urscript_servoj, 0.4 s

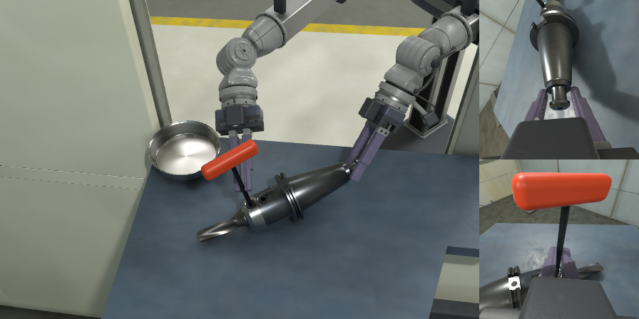R joints -13 131 173 53 -49 -53, 856 165 122, 50 74 -45, 76 -63 -17, 7. L joints 4 13 20 -8 -43 -35, 655 232 69, 72 14 -68, -34 -77 -53, 35. Torso joints 691. Camera 1184 697 930, -34 -55 -76, -81 58 -6
servoj([-0.2283, 0.131, 0.173, 0.9266, -0.8525, -0.9193]) # right
rq_move(232) # right
servoj([0.0618, 0.013, 0.020, -0.1453, -0.7529, -0.6099]) # left
rq_move(143) # left
set_torso([0.691])

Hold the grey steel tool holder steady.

servoj([-0.3664, 0.109, 0.151, 0.2409, -0.5018, -0.1311]) # right
rq_move(254) # right
servoj([0.0620, 0.013, 0.020, -0.1404, -0.7477, -0.6132]) # left
rq_move(253) # left
